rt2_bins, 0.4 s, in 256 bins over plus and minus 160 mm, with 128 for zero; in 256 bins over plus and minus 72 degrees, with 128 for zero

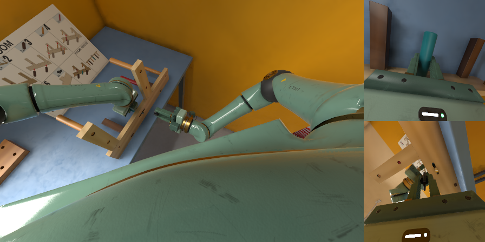R 392 14 93, 67 74 -3, -23 17 -96, 20. L 479 137 51, 28 11 -95, 73 -67 14, 26. Base. Camera 110 5 631, 37 -13 -92, -30 -95 2

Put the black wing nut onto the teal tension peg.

0 122 136 106 92 90 137 231 128 128 128 128 128 128 216 128 128 128
